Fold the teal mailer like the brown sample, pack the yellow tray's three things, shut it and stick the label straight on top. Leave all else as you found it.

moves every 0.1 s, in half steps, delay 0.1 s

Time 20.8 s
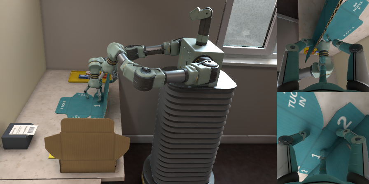C526 R444701625501600500599499510080t500452647i542524647m459524646e500630664 L462650593472589536448518417058t500538647i532484646m467481647e518609515

L529508504495468489500
L572518509496470491500i498497500
L597528510496470491500
Ri496498501 L602536510494472492500
Rm496501501 L600546511495478493500i500499500
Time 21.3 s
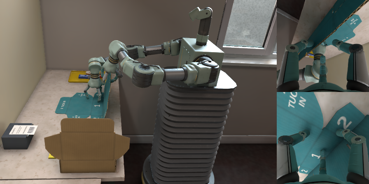C526 R444701625501600500599499510080t500452647i542524647m459523647e500630664 L471653593472593525473518405058t500538647i530481646m467481647e518608516

L597556510497486495500i501499500
L593566511
R504522502 L585568509i501500500
R507486503i496498501 L565558509i502501500
R511444502 L543546506
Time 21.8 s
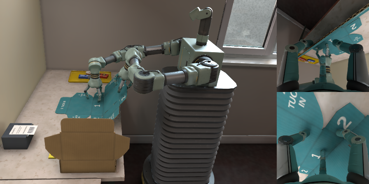C526 R444701625501600500599499510080t500452647i542524646m458524646e500630664 L490665595472594521482516403059t500538647i531480646m467481647e519615514

R520404498m497502501 L532536504
R538388495i502501499m502500499 L532534504
R573418486t500499500 L531534503
R600458479 L527536503
R611500477i502501500m501500500 L521538502e505526497
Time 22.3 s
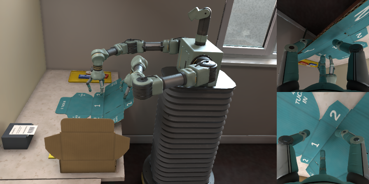C526 R450685624500600500599500510079t500452647i540523647m457524647e500621675 L498675596473594521482516403060t500538647i533481647m467481647e519622514

R607532482e514542534 L518540502e504526499
R586566491 L516540501e506528498
R564588497 L516540501e507534500
R536576502 L516542501e507534500
R518552502 L513542501i498501500e508530497
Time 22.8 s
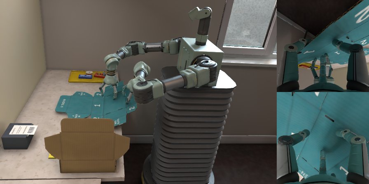C526 R471695621500600500600500510080t500452647i542523646m458523647e504631684 L502685596473594521482516403061t500537646i535481647m467481647e521629514

R510542500 L511540502
R507540500 L510538500502500499500i496501499
R506540501m500502500 L511538502i495500499
R507538503i499502501 L510534500
Rm499502501 L508522502
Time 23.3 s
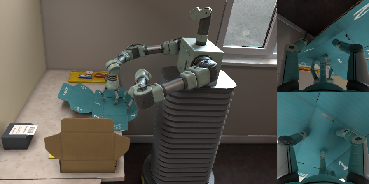C526 R473701621501600500600499510080t500452646i543524646m459524646e504634683 L504695597472594521482516403060t500538647i534481647m467481647e523636515

R505528504 Li496500499
Ri498502502
Rm499503502 Li497500499
hold
L497494499i497499499
Rt500500501i497502502 L491478497
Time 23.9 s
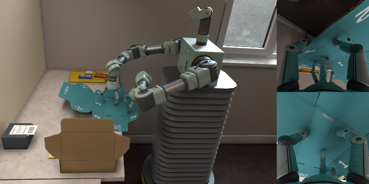C526 R473701621500600500600500510080t500452646i543524646m459524646e504635683 L505698597473594521482517403060t500538647i533481646m467481647e523638515

L479458495
R507528503m498503502 L468448493
Ri497502502 L458450492
L449462494
Rt500499500 L444472493i493502498
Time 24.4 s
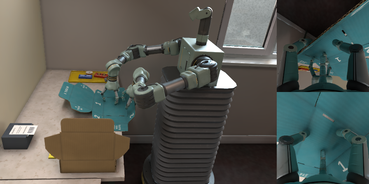C526 R473701621500600500600500510080t500453647i543524646m459524646e504634683 L500691596473594521482516403062t500538647i536479647m467481647e522633514

Ri496502502 L441490492i491503498
L439506493i489503498e497494502
Rt500499500m497503502 L444522493i487504498e499508506
L449534494i487504498e500516507
Ri496503502 L468530496i487505498
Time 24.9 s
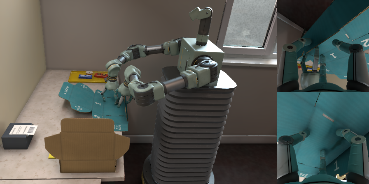C526 R473701621500600500599500510080t500452647i542524646m459523646e504634683 L487689594473594521482517403063t500538647i537479647m467481647e521630514

L488516496i488505498
Rm497504502 L521490485i489505498
L551474472498502501500t500499500i494503499m501501500
Ri496503502 L571474463494510502500t500496499i496505499m506504499
L577488461488518504500t500494499i498505499m508505498
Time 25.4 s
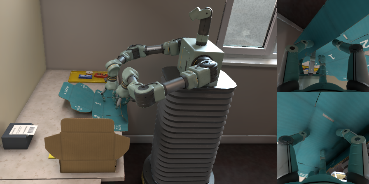C526 R473701621501600500599499510080t500452647i542524647m459523647e504634683 L487690592473594522481517403058t500537647i529480646m467481647e522631512

L569502467482528505500t500493499i497505499m508505498
Rm496504501 L558508474479534505500t500494499i496505499m506503498
L548512481476536504500t500494499i494505499m506503499
Ri495503501 L540512484478534503500t500503501i502500501m496497502
Rm496505501 L528508491484524501500
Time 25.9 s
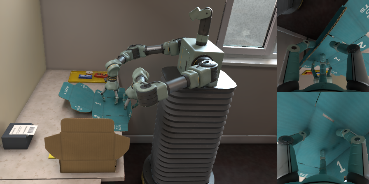C526 R473701621501600500599499510080t500452647i542524647m459524647e504634683 L501690585473595515461504408040t500529645i525485645m477487644e524626507

hold
Rt500501500 L504500499497504499500
hold
Lm499500500
hold
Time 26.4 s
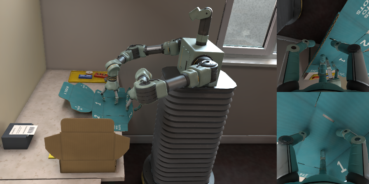C526 R472701621501600500599499510081t500452647i542524647m459524646e504634683 L505691583474596511451497413050t500533646i528484646m471484647e523624508

hold
hold
Rt500501499 L498500501
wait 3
L500508466510502490500
Rt500499501 L500516434521504481500e568518409
Rm496505501 L499524408529506472500e594522386
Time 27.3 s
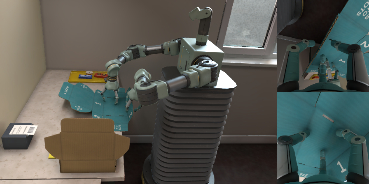C526 R472701621501600500600499510080t500452646i541524646m458524646e504634682 L505693579479596516451504413050t500533646i528484646m471484647e528626500

L493520410531506474500e588512405
L470502436522504482500
L443480467
L426472495
L419474513
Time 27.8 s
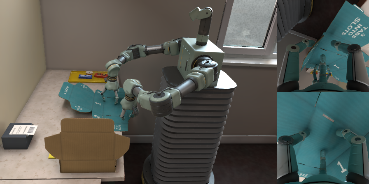C526 R472701621500600500600499510080t500452647i542524647m459524646e504634683 L499693566492595531450523417051t500533646i529483646m471484647e539626488

Ri495503501 L426482534502500499500
Rm496505502 L438488551506500498500i498501500
L460496569509500496500i497501500
L482504579511500492500i496501500
L505514581512502489500
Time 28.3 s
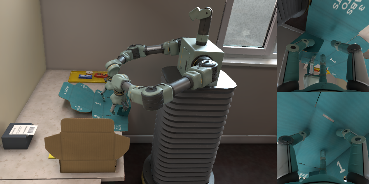C526 R472701621501600500600499510081t500452647i542524646m459524646e504634683 L485690576494594534450527418051t500533646i531484647m471484647e530625498

L522522577513502486500i496500500
L538530569510504486500i497499500
L544534557507502485500
L537524535i500498500
Rt500500499 L520512518501500494500i501498500
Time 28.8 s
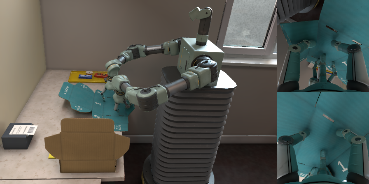C526 R472701621501600500599499510081t500452647i542524646m459524646e504634683 L492696592505591541452538421048t500533646i526485647m471484647e525633508

hold
Rm495505502 L501496497500500500500i502498500
L492472481496498508500i502498500
Rt500500501 L485446464493498515500i503499500
Ri494502502 L487426453489496520500
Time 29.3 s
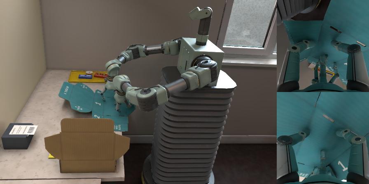C526 R472701621501600500599499510081t500452646i542524646m458524647e504634683 L492693590502592539452535420050t500533646i527483646m471484647e525631506

L497420451487498516500
L511418449486498512500i501500500e513428462
L517424451487498509500
Ri495502501 L514450468i500501500
L507476485
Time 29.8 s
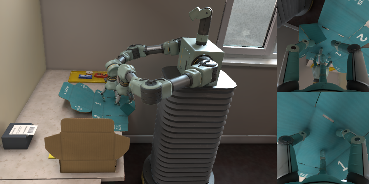C526 R472701621501600500600499510080t500452647i541524647m458524647e504634683 L492677580492595531450524417051t500533646i529483646m471484647e528619499

hold
L500498500
Rm495505501
hold
hold
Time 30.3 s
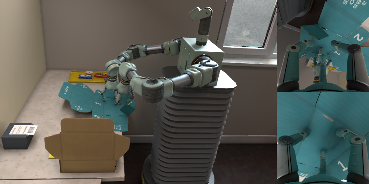C526 R472701621501600500600499510080t500452647i542524647m458524647e504634683 L493676579492595531450523416050t500533646i529484646m471484647e529616498

L480504482501516502500
L460508464502530503500
Rt500500499 L447510449502540503500
L445510448503542505500
L445512448503544505500
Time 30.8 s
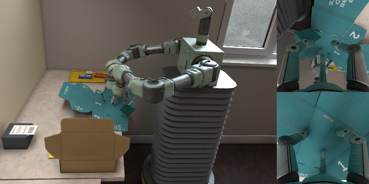C526 R472701621501600500600499510080t500452646i542524646m458524646e504634683 L486677573496594533436523427050t500533646i529484646m471484647e529616497

L445514448503544505500
L436522447501540504500
L425530445501534504500
L416546446501524502500
L415562452501512502500
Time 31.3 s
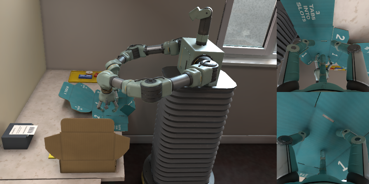C526 R472701621501600500600499510080t500452646i542524646m458524646e504634683 L472682560504594535416522450050t500533646i529484646m471484647e527617500

L429582464
L449590479
L472570502
Rm496505501 L485536525
L492508545
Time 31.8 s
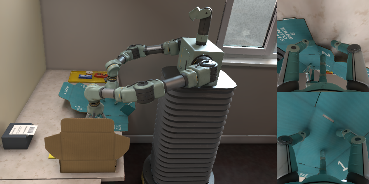C526 R472701621501600500600499510081t500452646i542524646m458524646e504634683 L459699556505593535415523453050t500533646i529484646m471484647e521626512

L499496554
Rt500500501 L516476547
L536454534499500503500
Rm496505502 L550440526501498504500
L557442533502498506500
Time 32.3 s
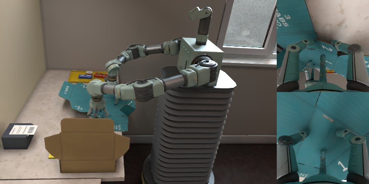C526 R472701621501600500600499510081t500452647i542524646m458524646e504634683 L462695565504594535414521453052t500535647i529484646m471484647e520625514

L553454548504498509500t500498500
Rt500501500 L546468563504500512500t500497500
L530484574505498514500
L517502581505498514500
L502522579505498514500t500497500
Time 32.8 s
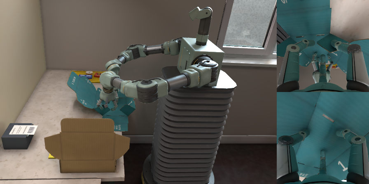C526 R472701621501600500600499510081t500451647i542524646m458524646e504634683 L471687579493593537414513451051t500534647i529484646m471484647e523622507

L489536576505498511500
L478548564506498508500
L472554551506500505500
Rt500501499 L480540531
L490520514503500501500
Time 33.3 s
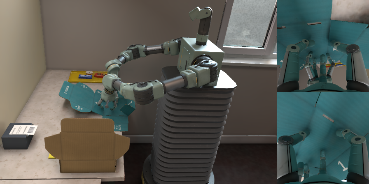C526 R472701621501600500600499510081t500452647i542524646m458524646e504634683 L468696592488591540413510451049t500531647i529484646m471484647e520629515

Lt500501500
L502496499t500502500
Rt500500501 L508472487497500502500t500503500
L512444472495500503500
L515424463493498505500t500502500
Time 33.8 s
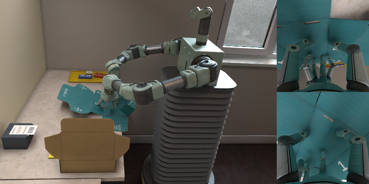C526 R472701621501600500600499510080t500453647i542524646m458524647e504634683 L468693591487591540413509451050t500532646i529484646m471484647e520628514

Rt500499500 L516420460496500501500
L515422458495500496500
L513428459
Ri495502502 L509450472
L506474484498500497500
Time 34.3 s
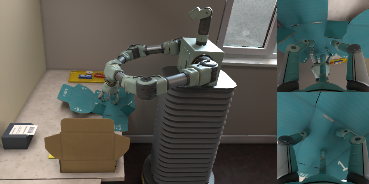C526 R472701621501600500600499510081t500452647i542524646m458524647e504634683 L471678582487592537414508450051t500534646i529484646m471484647e522618507

hold
L500498500
hold
hold
hold
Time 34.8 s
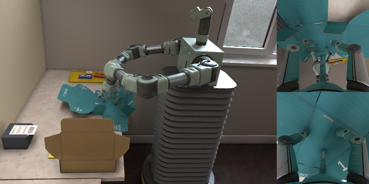C526 R472701621501600500600499510080t500452647i542524647m458524647e504634683 L471676581488593536414508450051t500534646i529484646m471484647e523616506

L511500478507488495500t500498499i497501499m503502499
L521500454512476489500t500494499i492504498m508504498
L526502433514466485500t500498499i497501499m503502499
L530502431515464483500t500493499i492505498m508505498
L530502431515462483500t500501501i503498501m497498501
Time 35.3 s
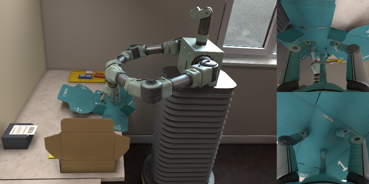C526 R472701621501600500600499510080t500452647i542524647m458524647e504634683 L474676573488591540423517439041t500530645i524486645m476486645e528618499

Ri495502501 L529502433515462483500t500503501i503499501m497498501
L528502432515464483500t500503501i504498502
L529502433515464483500t500500501
L532506437515464483500
L534512444515466480500t500501500
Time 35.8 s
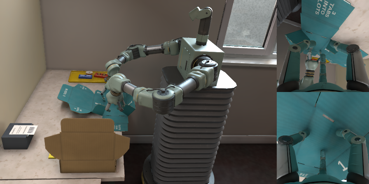C526 R472701621501600500600499510080t500452647i542524647m458524647e504634683 L481677558488587547447534423045t500530647i526485647m474485646e540621486

L537524452516468477500t500496499i494503499m505503499
L541532461516470474500t500498500i498501500m501501501e545516471
Rm495506501 L545538466516470474500t500495499i495503498m504502499
L546540468516470474500t500501500i501500500m499499500
L547540470516470474500t500501500m500500501
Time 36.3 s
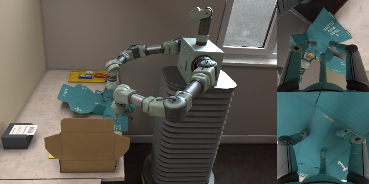C526 R472701621501600500600499510080t500452647i542524647m458524647e504634683 L490683548491583555475551418037t500527646i522487646m477487646e552625477

L546540468516470474500t500501501i501499501m499500501
L546540468516472474500t500496499i496502499m505503499
L543544470516474474500t500499500i500499500m501501500
L530564484512482482500
L513580498i502499501m498499501
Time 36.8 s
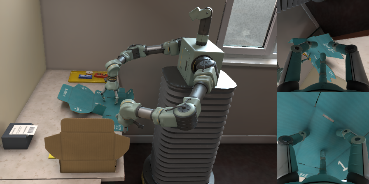C526 R472701621501600500600499510081t500452647i542524647m458524646e504634683 L500693540494577563505563423035t500526646i522487646m478488646e564630472

L502564520
L496530537
L495506545
Ri495501501 L496498547
L497498531
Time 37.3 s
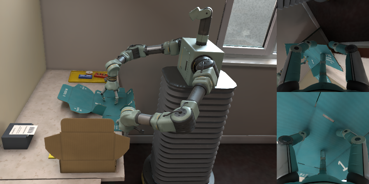C526 R472701621501600500600499510081t500452647i542524646m458524646e504634683 L500703547494576564508564424038t500527646i524486647m477487647e562637475

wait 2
Rm494505501
Ri494501501 Lt500499500
L499496503i497501500m502501500
L500490500t500493498i491505497m510505496
Rt500501500 L501480494t500487495i485509493m516509492
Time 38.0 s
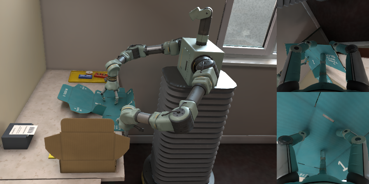C526 R472701621501600500600499510081t500451647i542524646m458524646e504634683 L500703549494576564508564424039t500528647i523487647m477487647e561637476

L502474492t500484493i482511490m519511489
Rm494506502 L502472492m513508493
L498472494t500489496i488507493m511507495
L498472494497498499500t500488495i489508493m511507494
L496470498496498501500t500486492i486509490m514510490
